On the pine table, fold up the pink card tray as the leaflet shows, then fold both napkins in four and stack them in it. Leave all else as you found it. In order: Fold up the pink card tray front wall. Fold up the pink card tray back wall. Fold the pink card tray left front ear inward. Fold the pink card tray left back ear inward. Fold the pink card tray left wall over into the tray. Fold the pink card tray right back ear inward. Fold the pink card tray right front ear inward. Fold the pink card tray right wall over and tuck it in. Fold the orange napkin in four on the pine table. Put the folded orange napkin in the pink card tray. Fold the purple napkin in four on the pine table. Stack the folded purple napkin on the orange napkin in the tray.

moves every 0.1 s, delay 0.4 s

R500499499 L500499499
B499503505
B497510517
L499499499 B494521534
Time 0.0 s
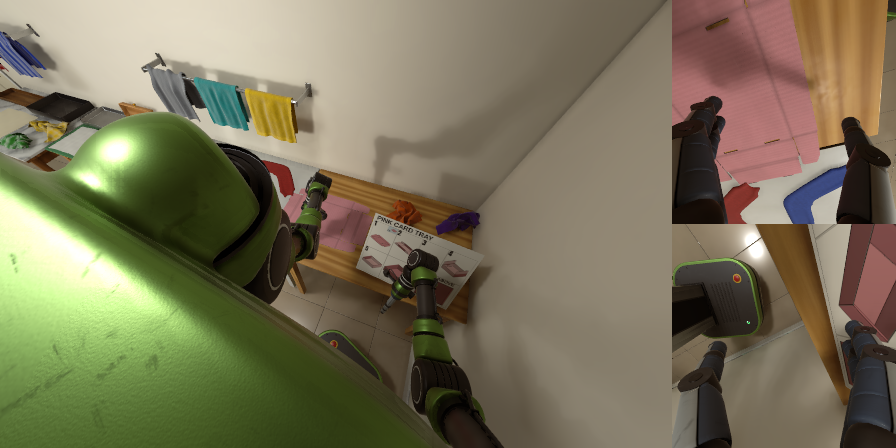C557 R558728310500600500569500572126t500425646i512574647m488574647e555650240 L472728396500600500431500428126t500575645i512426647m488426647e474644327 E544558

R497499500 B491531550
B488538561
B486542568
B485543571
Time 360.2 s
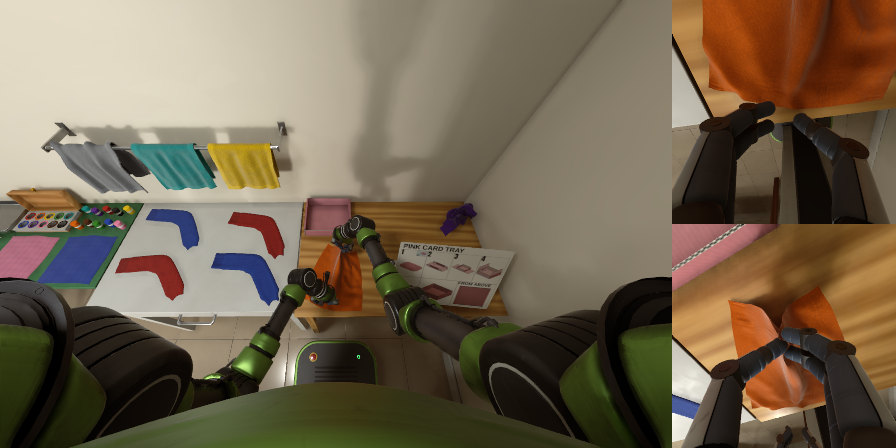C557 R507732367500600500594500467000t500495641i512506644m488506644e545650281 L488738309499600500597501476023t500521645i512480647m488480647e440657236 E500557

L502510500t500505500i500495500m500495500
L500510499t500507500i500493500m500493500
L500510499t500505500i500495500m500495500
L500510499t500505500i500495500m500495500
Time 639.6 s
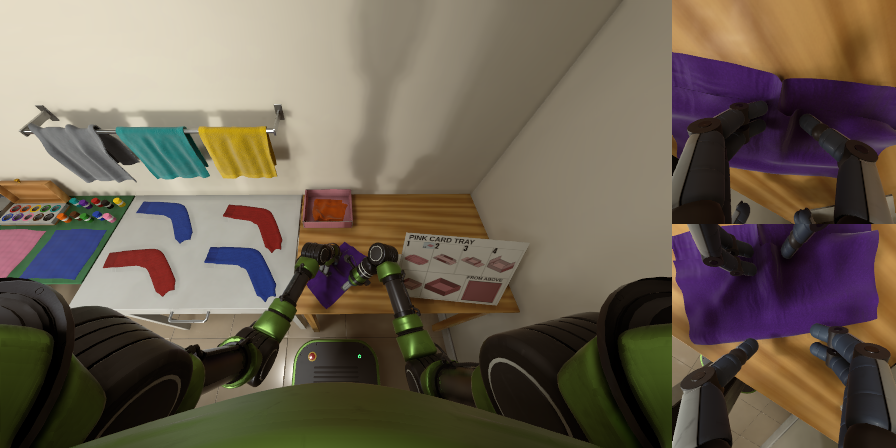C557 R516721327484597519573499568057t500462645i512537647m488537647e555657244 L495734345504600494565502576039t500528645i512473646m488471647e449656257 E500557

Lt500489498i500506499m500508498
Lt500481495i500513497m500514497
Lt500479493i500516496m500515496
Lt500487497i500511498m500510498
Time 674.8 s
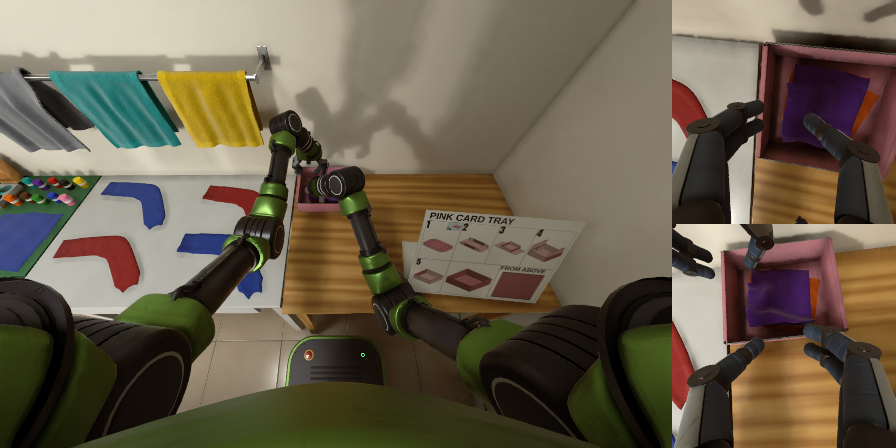C557 R491653382502583556600499498044t500469645i512530647m488530647e538648282 L473658414487597521599513503044t500531646i512470647m488470647e453622318 E500557

R521495479498502498500m500502500 L500495478503498499500
R520495480498503498500t500497500i500503500m500502500 L498495477503498498500t500502500i500498500m500498500
R519495480498504498500t500498500 L497494476503497497500t500502500m500498500
R519496481499504498500t500498500i500503500m500502500 L495494475503497497500t500503500i500498500m500497500
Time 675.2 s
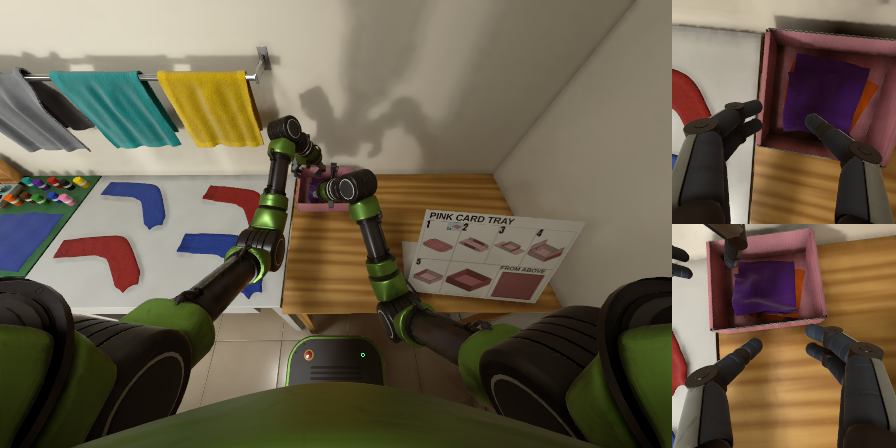C557 R499651374504584554600497497048t500467645i512532647m488532647e542651277 L473657407487596524599512505049t500533646i512468647m488468647e453630312 E500557

R518496482499504498500 L494494474503497497500
R518496483499504498500t500498500i500502500m500503500 L493495473503497497500t500503500i500497500m500497500
R517496483499504498500t500498500 L492495472502497497500
R516497484499504498500t500497500i500502500m500503500 L491496472502497497500t500502500i500497500m500498500
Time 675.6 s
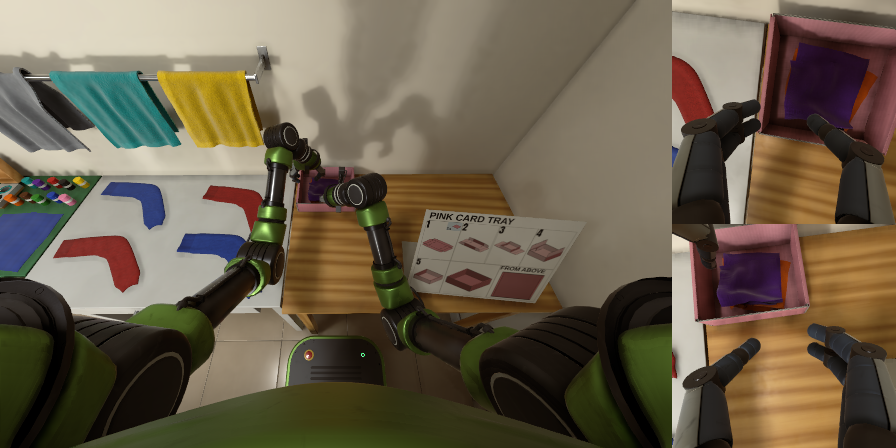C557 R505650368508585552600495493053t500464645i512534647m488534647e544652273 L472655400489596527599509508052t500535646i512466647m488466647e452636305 E500557

R515498485499504498500 L490496472502497497500
R514497486499504498500t500497500i500503500m500502500 L490496473502497497500t500502500i500498500m500498500
R513497487499504499500t500498500 L490496474502497498500m500498500
R512498488499503499500t500498500i500503500m500502500 L490496475502497498500t500502500i500498500m500497500
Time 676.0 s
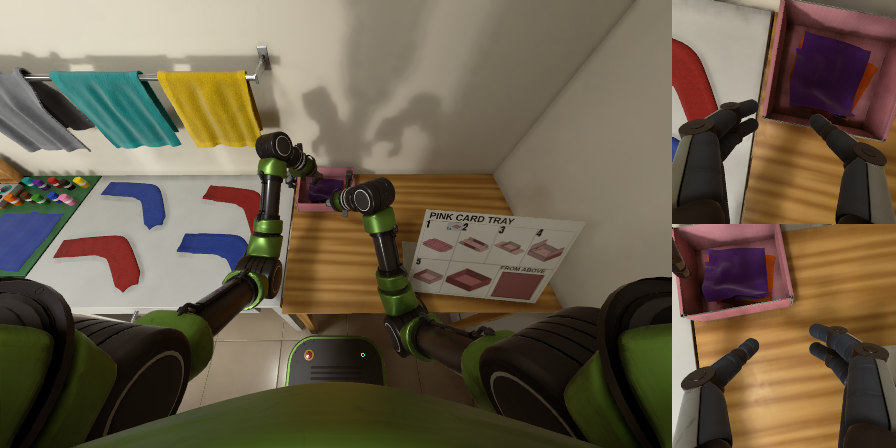C557 R511649363512585551599493489057t500462645i512536647m488537647e546654270 L470654392491595530599506511058t500538646i512463647m488463647e450641298 E500557

R511499489499503499500m500502500 L491496476502498498500t500502500
R510499490499502499500t500498500i500502500m500503500 L491497477502498498500t500502500i500497500m500497500
R509499491499502499500 L492497479501498498500t500502500m500498500
R507499492499502499500 L494498483
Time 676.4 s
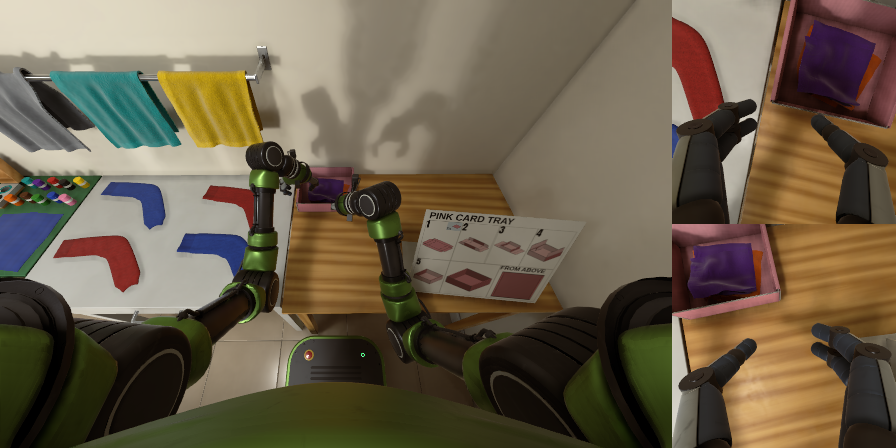C557 R515648359515586549599491485061t500460645i512539647m488538647e547654267 L467653384493594532599503514061t500540646i512462647m488462647e448646291 E500557

hold
hold
L499499498
hold
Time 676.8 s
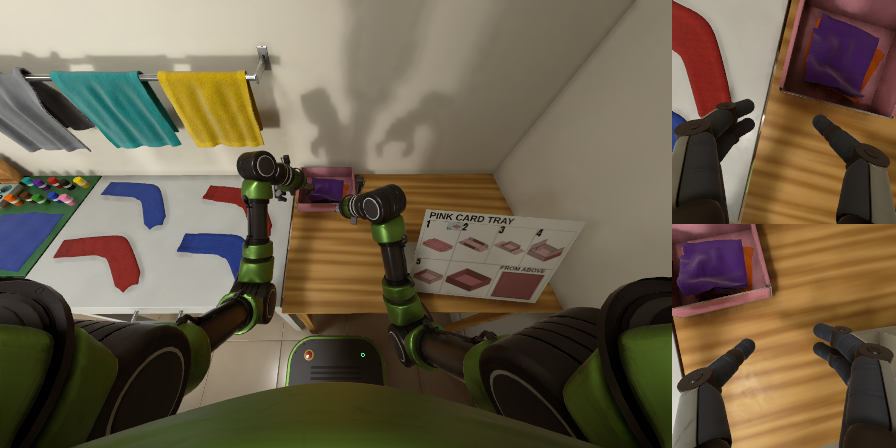C557 R518648356517586548598490483065t500458645i512540647m488541647e548655265 L464652377494594533599500517065t500542646i512459647m488459647e446649285 E500557

hold
L500499499501500500500
R501499499
L498500499t500498500i500502500m500502500
L494500499500499500500t500494499i500505499m500505499
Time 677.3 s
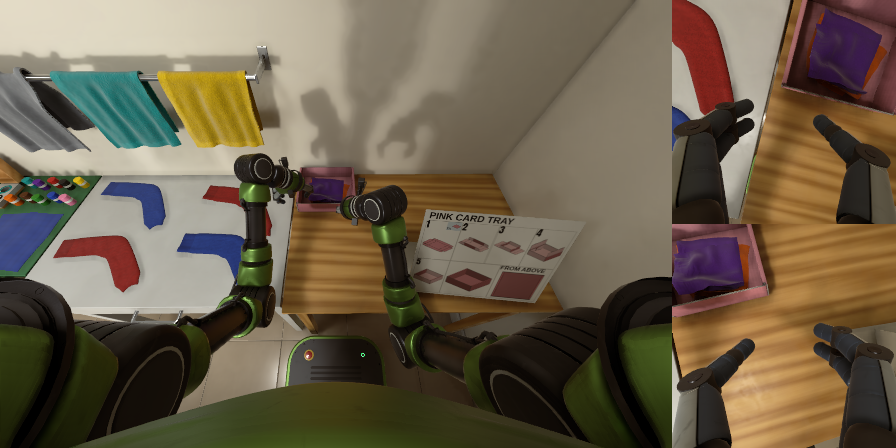C557 R518648356518586547598490482065t500458645i512540647m488541647e548655265 L464652376494594533599500517066t500542646i512459647m488459647e446649284 E500557

L489501499499499500500t500497500i500502500m500502500
L485502499498499500500t500491499i500507500m500507500
L482503500498499500500t500500501i500501500m500501500
L480503500498499499500t500501500
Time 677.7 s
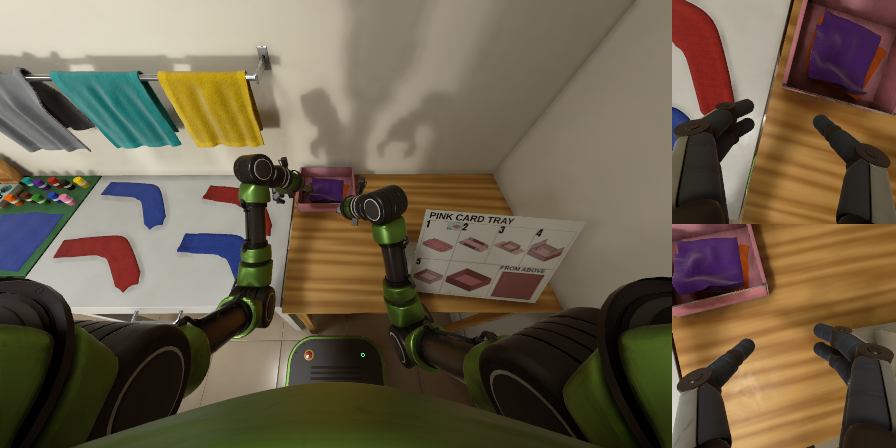C557 R519648356518586547598490482065t500458645i512540647m488541647e548655265 L463652376494594534599500517063t500540646i512460647m488461646e446649284 E500557

L478504500498498499500t500502500i500499500m500499500
L477505500i500501500m500500501
L476507500498498500500t500497500i500502500m500502500
L476508500498498500500t500493499i500505499m500505499
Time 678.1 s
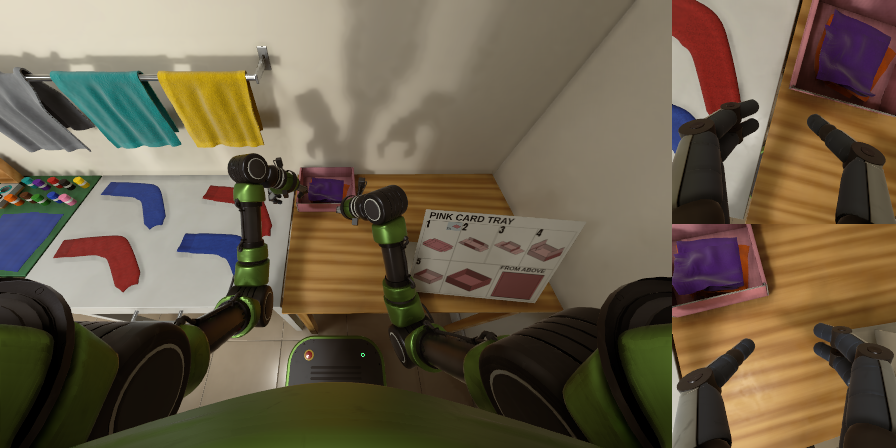C557 R519648356518586547598490482065t500458645i512540647m488541647e548655265 L459653376494594532598500518054t500536645i512464647m488464646e445649284 E500557

L475508500498498500500t500497500i500502500m500502500
L475509500498498500500t500491498i500507499m500507499
L475510500497498500500t500499500i500501500m500501500
L475510500497498500500t500496500i500503500m500504500
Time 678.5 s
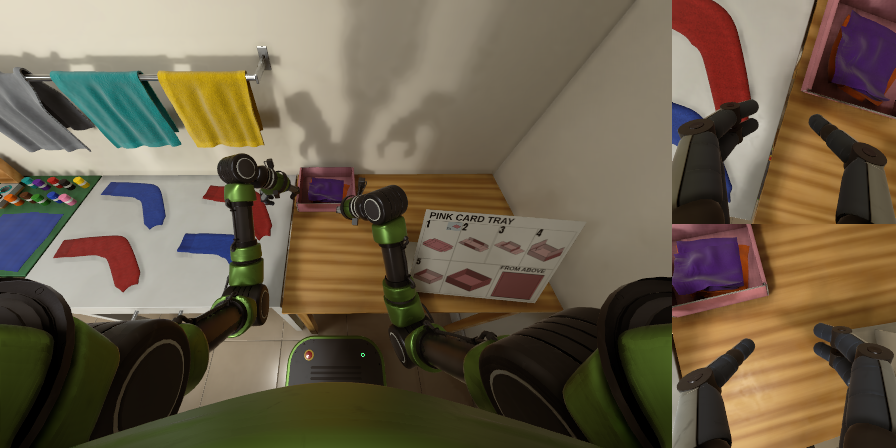C557 R519648356518586547598490482065t500458645i512540647m488541647e548655265 L450655377494595530598500520052t500535645i512465646m488465646e442649284 E500557

L475511500497498499500t500502501i500500501m500500501
L476511500497498499500
L476512501497498499500t500499500m500501500
L477513501497497500500t500495499i500503499m500504499
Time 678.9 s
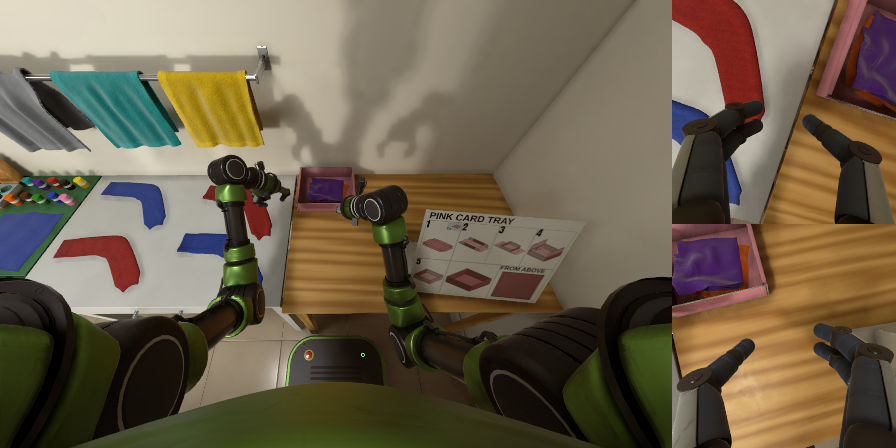C557 R519648356518586547598490482065t500458645i512540647m488541647e548655265 L442658377494596527597500522044t500530645i512469646m488469646e439649285 E500557

L478514501497497500500t500498500i500502500m500502500
L479515501497497500500t500493499i500507499m500506499
L479516501497498499500t500500501i500501500m500500501
L481516501497498499500t500495499i500504499m500504499
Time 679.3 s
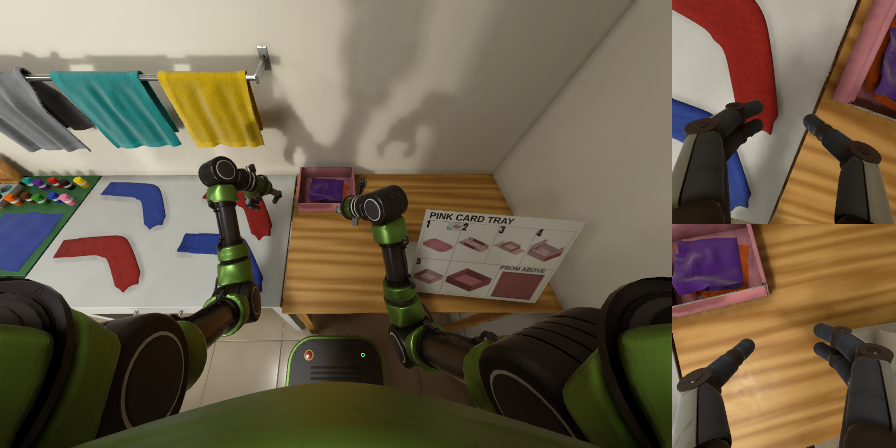C557 R519648356518586547598490482065t500458645i512540647m488541647e548655265 L435662377494597523597500525042t500529645i512470647m488470646e436648285 E500557

L482517501497498499500t500501501i500501501m500501501
L484516501t500497500i500502500m500503500
L485516500498498500500t500501501
L486515500498498500500t500497499i500503499m500503499
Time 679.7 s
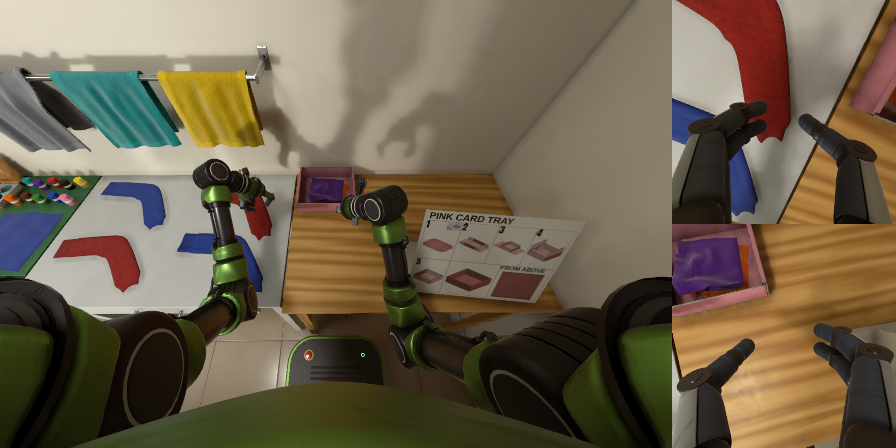C557 R519648356518586547598490482065t500458645i512540647m488541647e548655265 L428668378495598520596500527035t500525645i512473646m488473646e434648286 E500557

L488513501498498500500t500492498i500506499m500506499
L489512501t500499500i500501500m500501500
L492509500499499499500t500495499i500503499m500504499
L495506500t500504502i500499501m500499501
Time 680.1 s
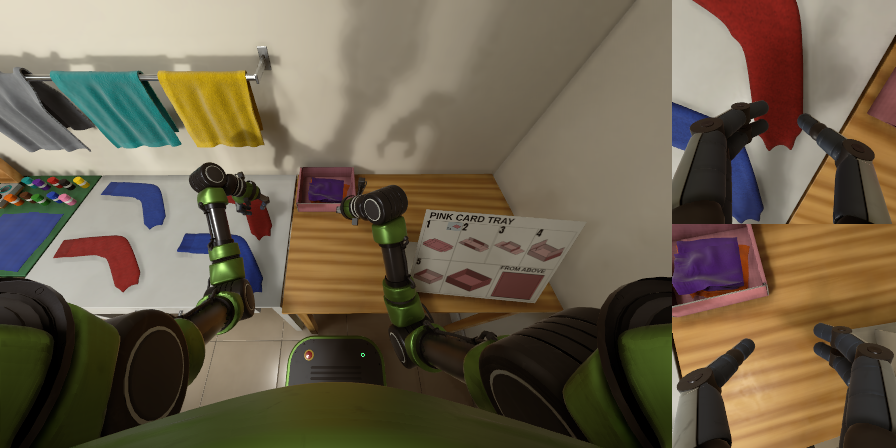C557 R519648356518586547598490482065t500458645i512540647m488541647e548655265 L423673378495598517596500529031t500524645i512475646m488476646e432647286 E500557

L498502499
Lt500504501m500498501
hold
hold
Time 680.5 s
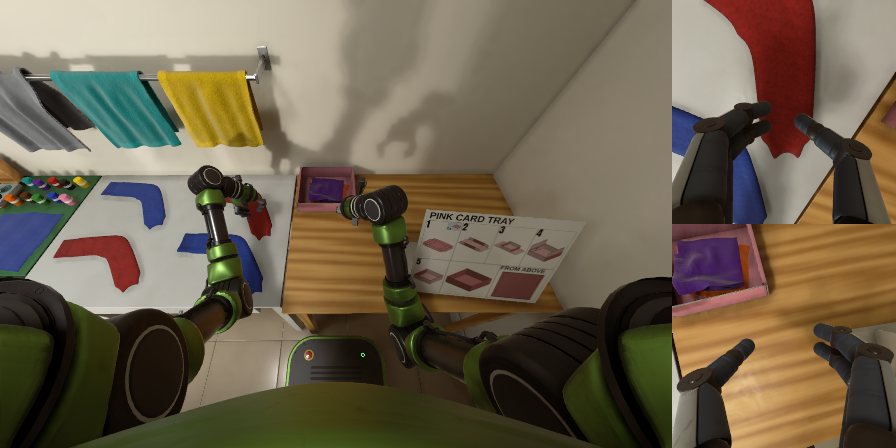C557 R519648356518586547598490482065t500458645i512540647m488541647e548655265 L420677379495599515595500530023t500520644i512479645m488479646e431647286 E500557

hold
hold
L501498499
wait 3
L501501500499500500500
L501504500
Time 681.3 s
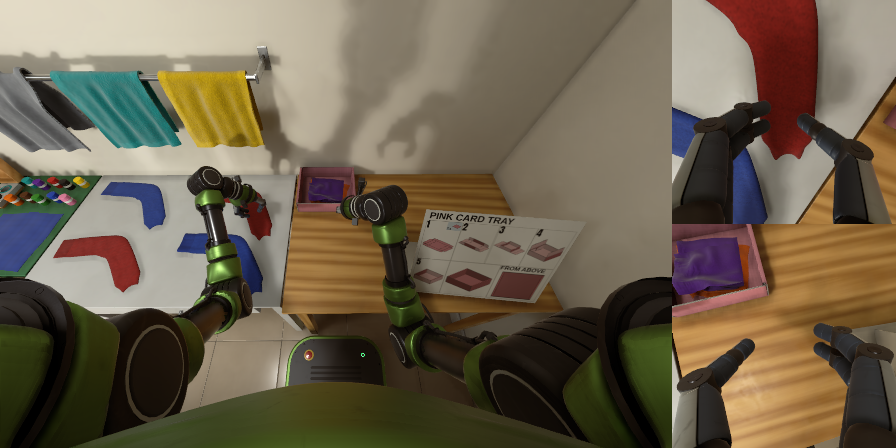C557 R519648356518586547598490482065t500458645i512540647m488541647e548655265 L419677379496599515595500531029t500523645i512477647m488478647e431647286 E500557

L501508500498500500500
L501510499498500500500
L501511499497500500500
L501512499497500500500
L501512500497500500500
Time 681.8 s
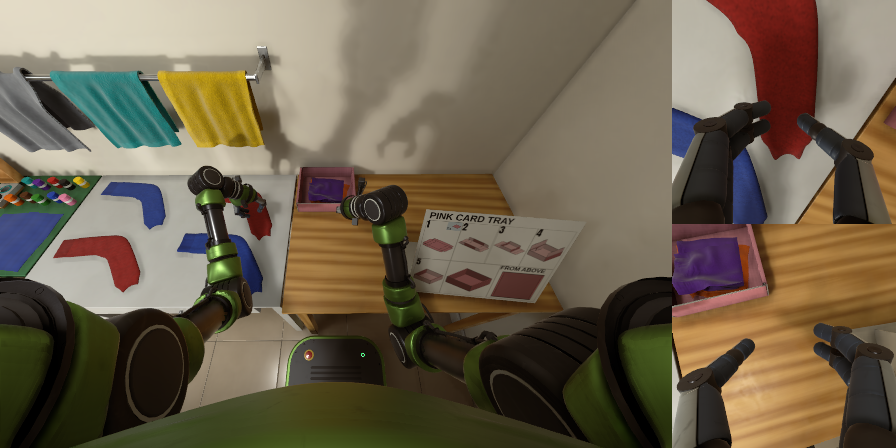C557 R519648356518586547598490482065t500458645i512540647m488541647e548655265 L420678379496599514595500530029t500523645i512477647m488478647e431647287 E500557

L501513500497500500500
L501512499497500500500
L500512499497500500500
L500510499
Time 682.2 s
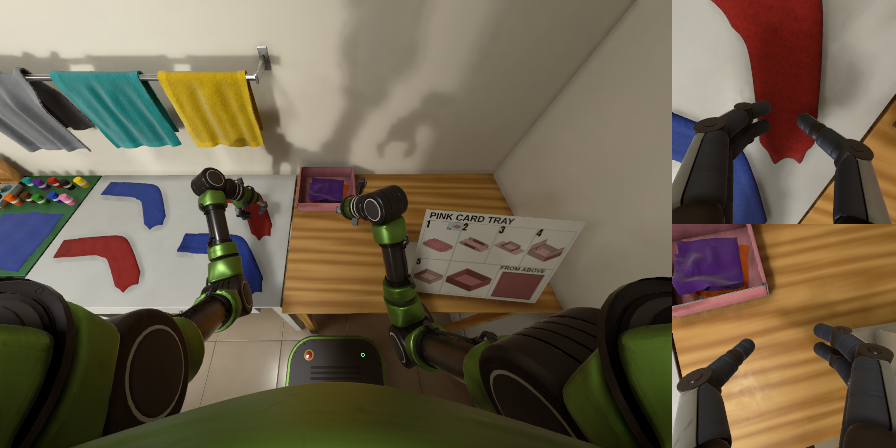C557 R519648356518586547598490482065t500458645i512540647m488541647e548655265 L420682379496599511595501530029t500523645i512477647m488478647e431647287 E500557

L500508499498500500500
L501505499
hold
hold
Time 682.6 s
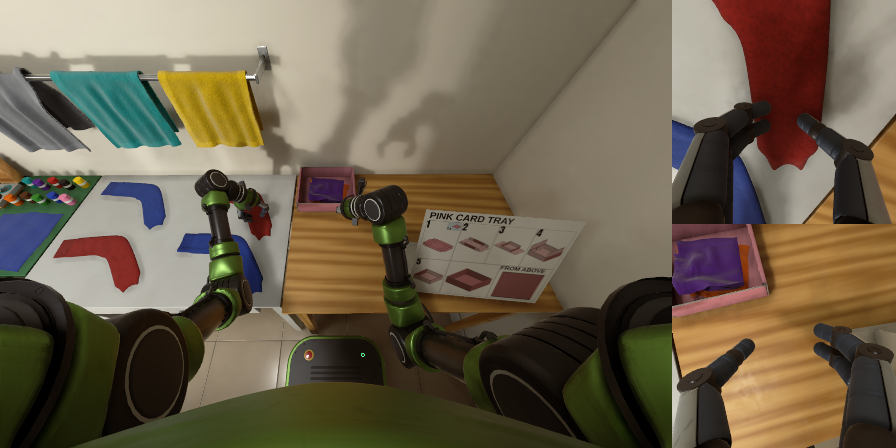C557 R519648356518586547598490482065t500458645i512540647m488541647e548655265 L420686379496600507595502530029t500523645i512477647m488478647e431646288 E500557

hold
L500500500498500499500
L500501500496500499500
L500501501497499499500
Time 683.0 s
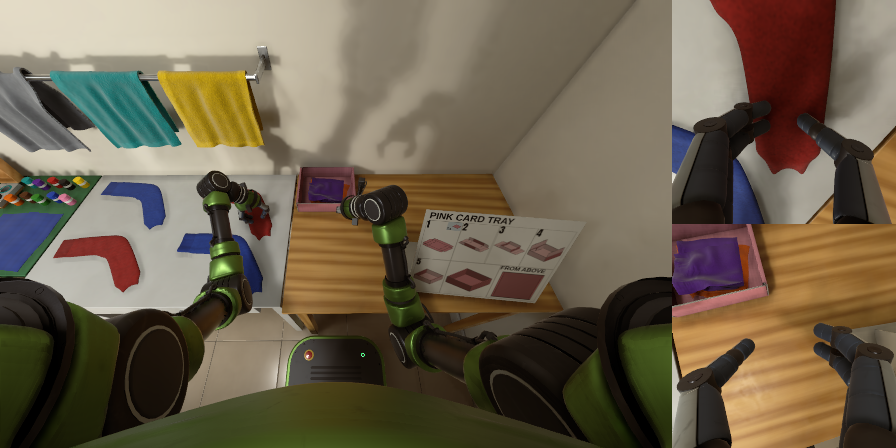C557 R519648356518586547598490482065t500458645i512540647m488541647e548655265 L420687379496600506595502530029t500523645i512477647m488478647e431646288 E500557

L501501502498498499500
L501501503
L501500504500498500500
L500500505500497500500t500501501
L500500506500497500500
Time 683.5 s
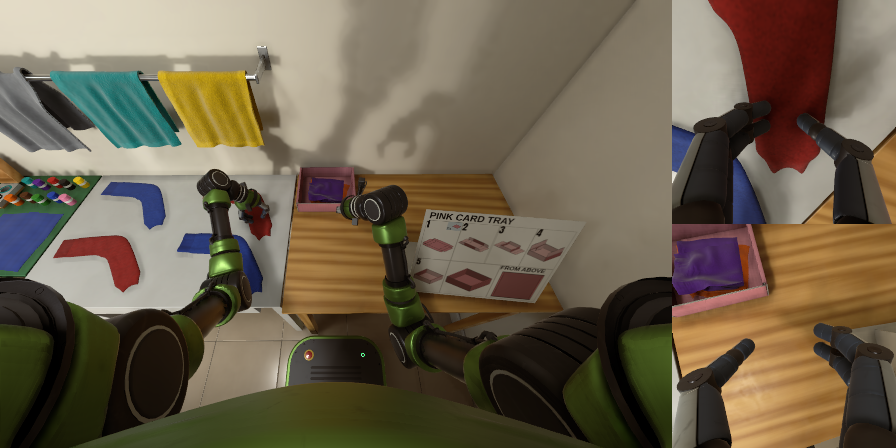C557 R519648356518586547598490482065t500458645i512540647m488541647e548655265 L420688379497600503595502531029t500523645i512477647m488478647e430645290 E500557

L500500507500496500500
L500500507500496500500
L500501507500496500500
L500501508500496500500
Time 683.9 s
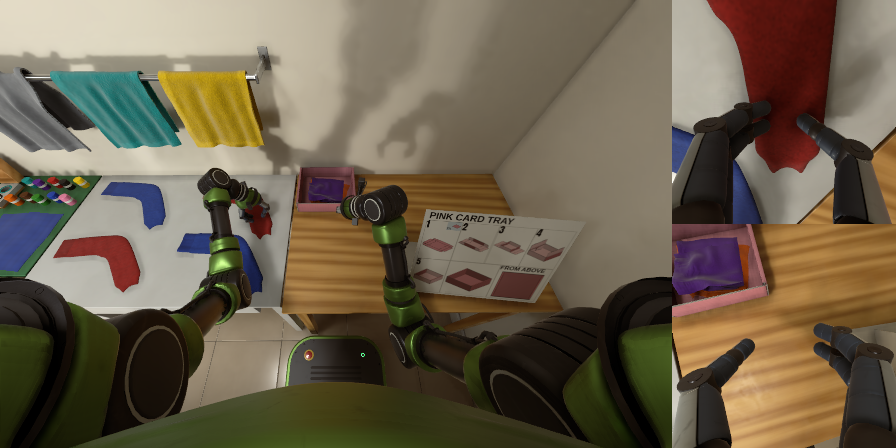C557 R519648356518586547598490482065t500458645i512540647m488541647e548655265 L420688381497600503594502534029t500523645i512477647m488478647e430644292 E500557

L501501508500496501500t500502500
L501501508500496501500
L501500508500496501500
L500500509501496500500
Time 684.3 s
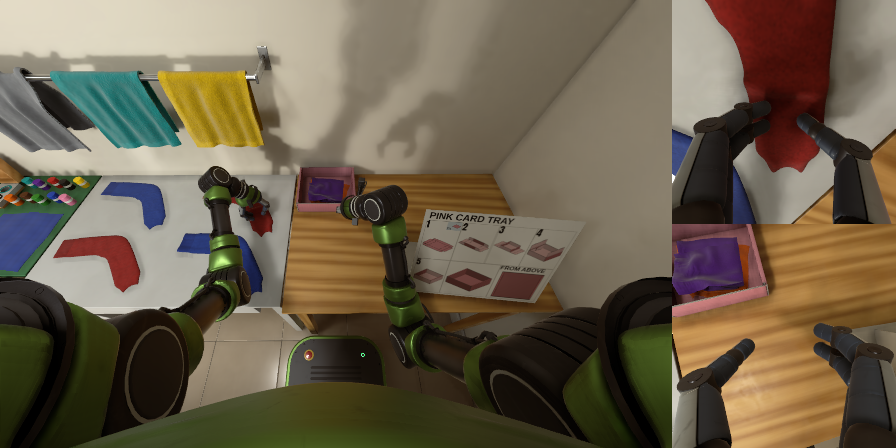C557 R519648356518586547598490482065t500458645i512540647m488541647e548655265 L420688383498600502593501537029t500523646i512477647m488478647e430643293 E500557

L500500508501496500500
L500500508500496500500
L501500508500496500500
L501500508500496500500
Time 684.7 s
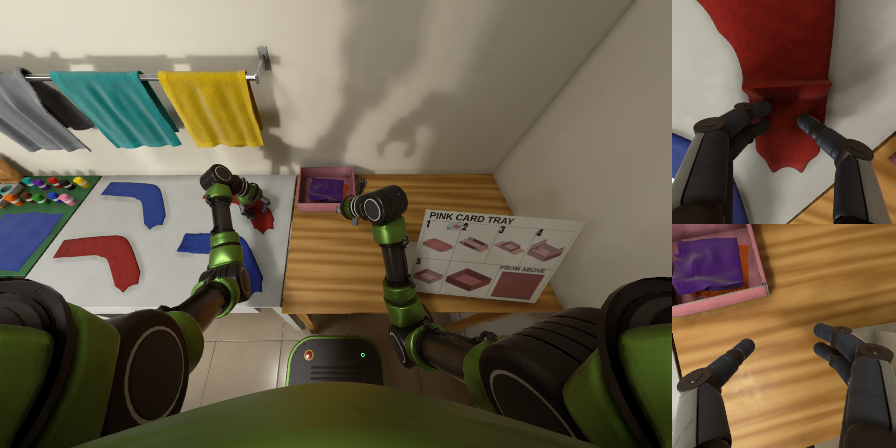C557 R519648356518586547598490482065t500458645i512540647m488541647e548655265 L420688386497600502591502541029t500524645i512477647m488478647e430642295 E500557

L501500507500496500500
L500500507500496501500
L500500506
L500500505500497500500
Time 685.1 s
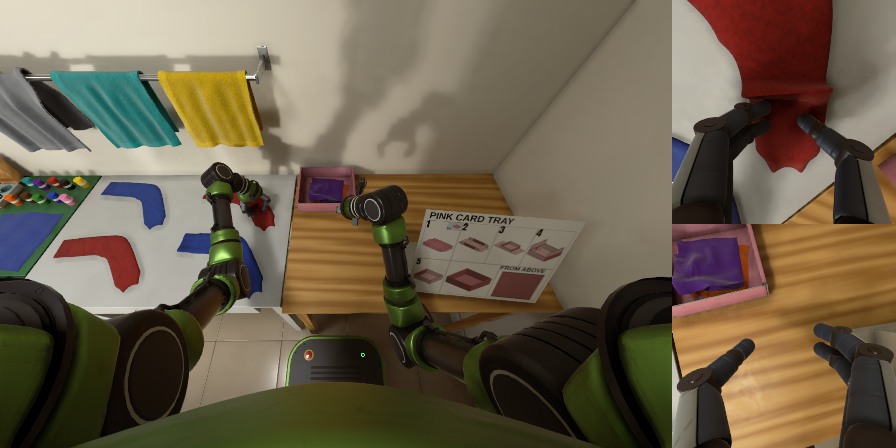C557 R519648356518586547598490482065t500458645i512540647m488541647e548655265 L420688389497600502589502545029t500524645i512477647m488478647e430641297 E500557

L500500505501497500500
L500500504t500501501m500499500
L500500503
Lt500500501
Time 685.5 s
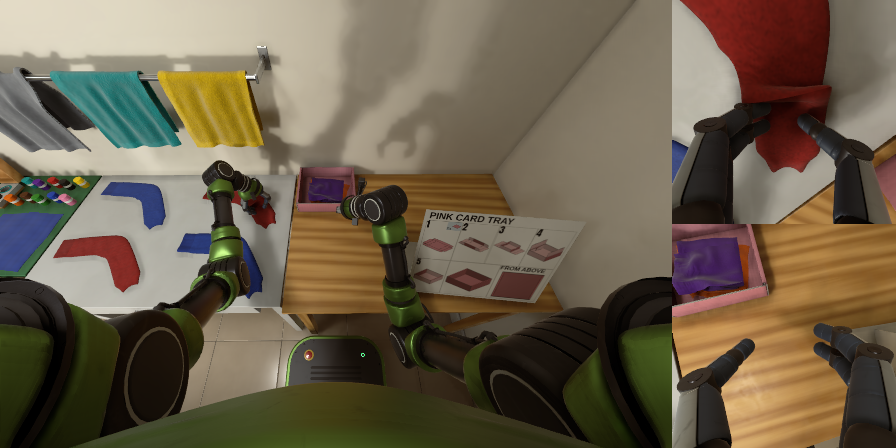C557 R519648356518586547598490482065t500458645i512540647m488541647e548655265 L420688391497600502587502548029t500524645i512477647m488478647e429640299 E500557

hold
hold
L500497499501500501500t500501500
L500493498502500502500
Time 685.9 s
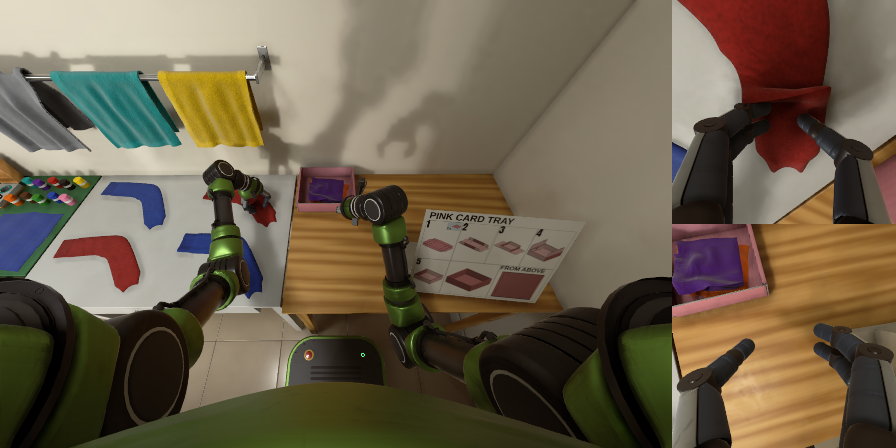C557 R519648356518586547598490482065t500458645i512540647m488541647e548655265 L420687392497600502586501550029t500523646i512477647m488477646e429639299 E500557

L501489497503500503500m500501500
L501486497503500503500
L501485497504500503500
L501485498504501504500
L501486498505501504500
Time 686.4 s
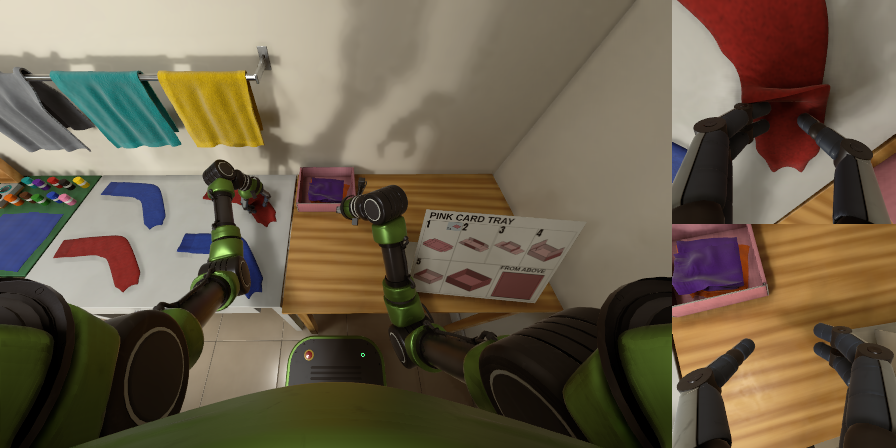C557 R519648356518586547598490482065t500458645i512540647m488541647e548655265 L420686392496600504586502550030t500524646i512477647m488477647e430640298 E500557

L501487499505501505500
L500489500505502505500
L499491501505502505500
L497492503506502505500
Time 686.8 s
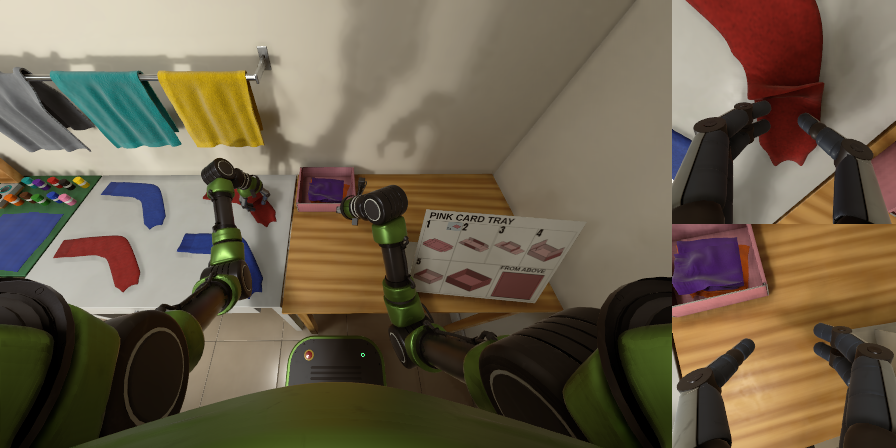C557 R519648356518586547598490482065t500458645i512540647m488541647e548655265 L420682392492599508587503550030t500524646i512477647m488478646e431641296 E500557

L496493505506502505500
L494493507507503506500
L493494508507503506500
L492495509507503506500
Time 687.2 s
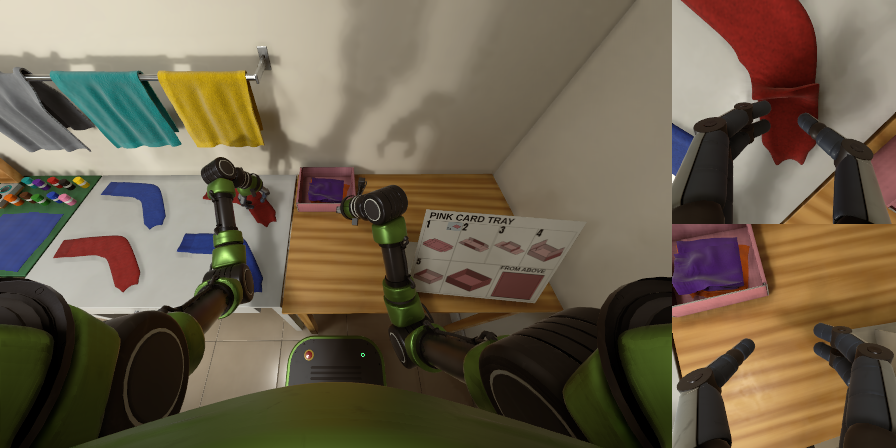C557 R519648356518586547598490482065t500458645i512540647m488541647e548655265 L419679392487598514587505548030t500524646i512477647m488478646e432643294 E500557

L491496510507503506500
L491498511506503506500
L490499512506504506500
L489501514506504506500
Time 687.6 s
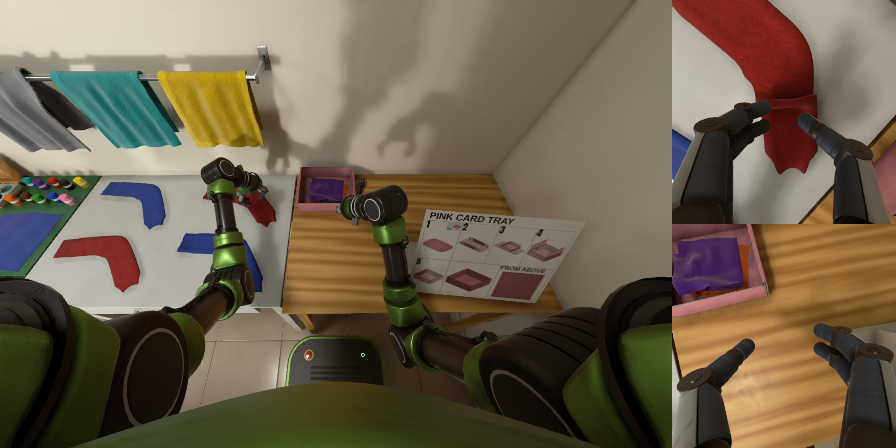C557 R519648356518586547598490482065t500458645i512540647m488541647e548655265 L417677395482596521588506546030t500524646i512477647m488478646e432643293 E500557

L487502515507504506500
L487504516507504505500
L487504516506505505500
L489505514506505505500
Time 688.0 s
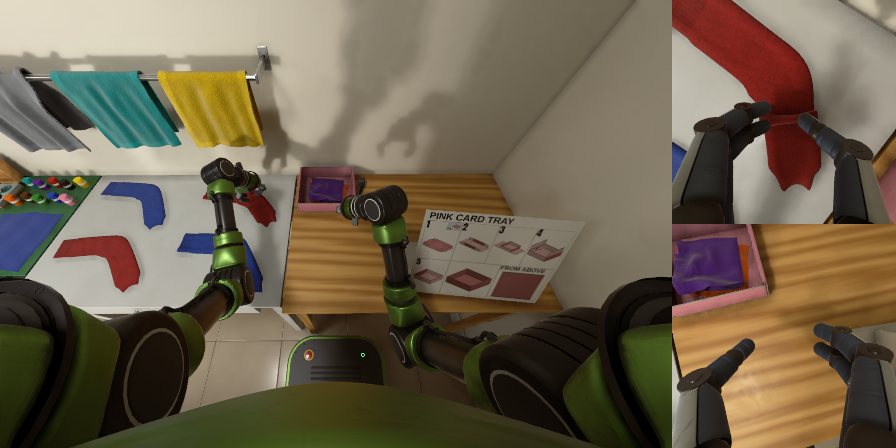C557 R519648356518586547598490482065t500458645i512540647m488541647e548655265 L413677399476593529590510543030t500524646i512477647m488478646e432643294 E500557

L491506511506504505500
L494508506505503504500
L497508503504503503500
L499509501
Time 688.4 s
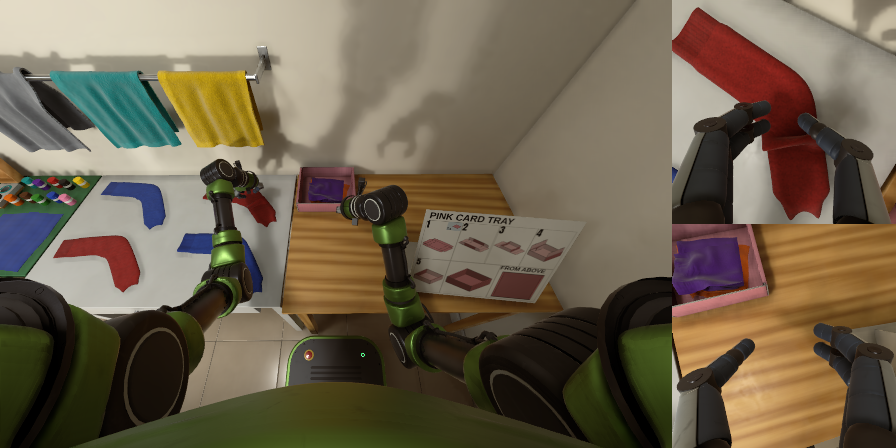C557 R519648356518586547598490482065t500458645i512540647m488541647e548655265 L409678405473589536591512539030t500524646i512477647m488478646e431642295 E500557

L500510500
L500512499
L500513499
L500513499
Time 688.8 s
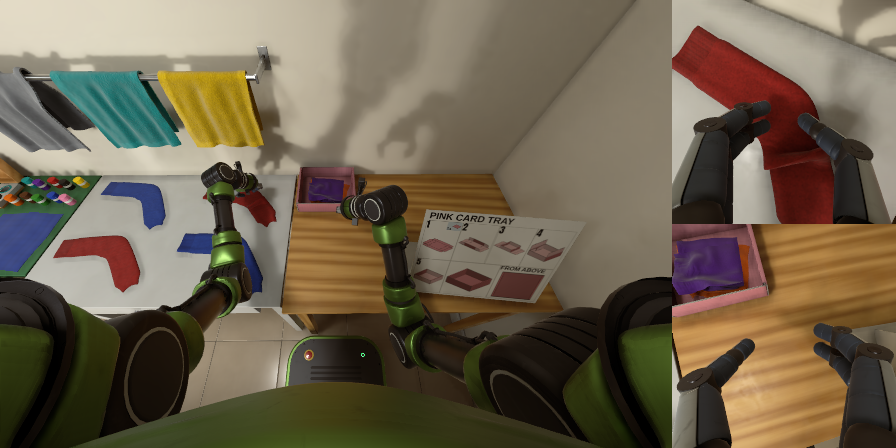C557 R519648356518586547598490482065t500458645i512540647m488541647e548655265 L408681407471586541592513537030t500524646i512477647m488478646e431642295 E500557

L500511499
L501507499
hold
L500501500500499501500
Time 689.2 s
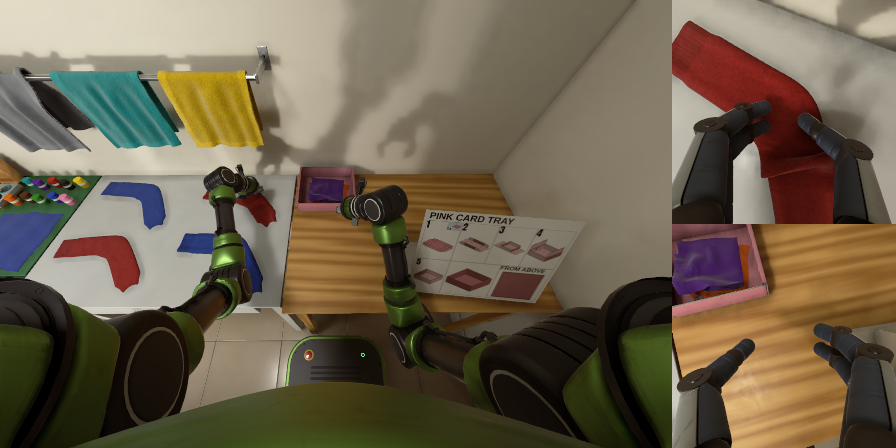C557 R519648356518586547598490482065t500458645i512540647m488541647e548655265 L407685407471586542592514537030t500524646i512477647m488478646e431643294 E500557

L499501502500498501500t500500499
L498501503
L497501505500497500500
L497500506500497500500t500500501
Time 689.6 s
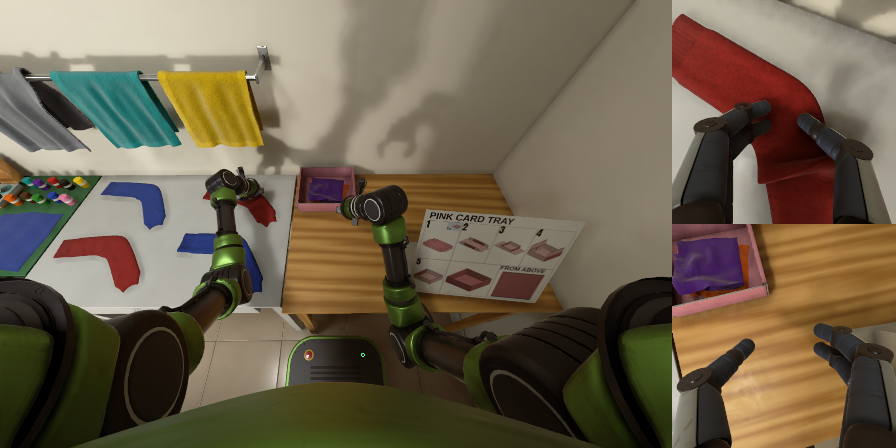C557 R519648356518586547598490482065t500458645i512540647m488541647e548655265 L407687407471586542592513537029t500524646i512477647m488478646e431643294 E500557

L497500506500496500500
L497500506501496500500t500501501
L497500506501495501500m500499500
L496500507501495501500
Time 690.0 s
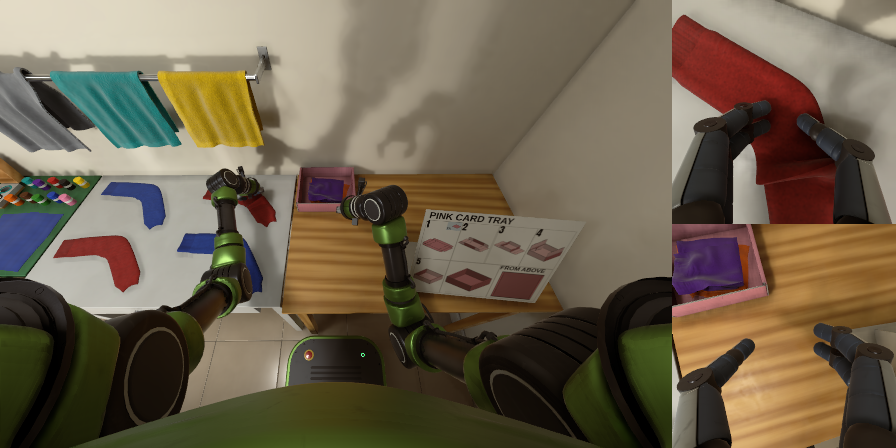C557 R519648356518586547598490482065t500458645i512540647m488541647e548655265 L407687408469586541591514539028t500523645i512477647m488478646e431642295 E500557

L496500507500495501500t500502501
L496500507500495500500
L497500508500496500500
L497501507500496500500
